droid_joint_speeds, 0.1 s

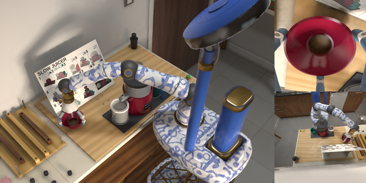R joints -32 65 25 50 -24 68 152, 529 419 60, 0 1 -100, -18 -98 0, 120, tips 0 -70 147, 58 34 147, -58 34 146. Torso joints 589. Base. Camera -516 971 1433, 49 -50 -72, -71 -71 0

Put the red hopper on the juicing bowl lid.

[0.00, 0.00, 0.00, 0.00, 0.00, 0.00, 0.00, 0.27, 0.000, 0.000, 0.000, 0.000, 0.000, 0.000, 0.000, 0.000, 0.000, 0.000, 0.000, 0.000, 0.00]
